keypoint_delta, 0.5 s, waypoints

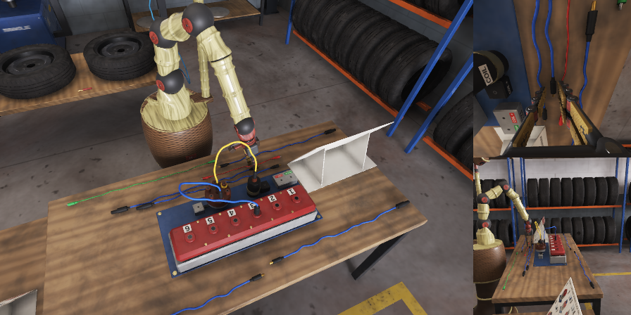R 96 1015 852, 19 98 7, -39 1 92, 26. Base. Camera 1059, 1 75 66, 100 -1 0

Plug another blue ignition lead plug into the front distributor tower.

R492515496497500499498500499 B500500500
